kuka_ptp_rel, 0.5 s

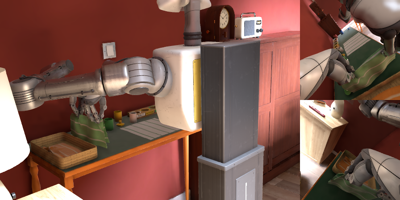R joints 65 19 -60 117 65 -74 12, 461 168 147, 0 -1 -100, 1 100 -1, 0, tips 17 38 134, 24 50 134, 8 51 135, -12 51 132. L joints 63 59 -54 106 105 -66 -37, 612 165 146, 0 0 -100, 0 100 0, 0, tips 17 -42 133, 26 -52 135, 8 -50 135, -12 -51 131. Torso joints 691. Base. Camera -801 976 596, 73 -64 -24, -67 -74 -4

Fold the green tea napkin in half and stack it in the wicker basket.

R: PTP_REL {A1 0.39, A2 -1.21, A3 -0.46, A4 -1.25, A5 -0.47, A6 0.23, A7 0.10}
L: PTP_REL {A1 -0.55, A2 0.67, A3 0.37, A4 -0.29, A5 0.54, A6 -0.25, A7 -1.14}
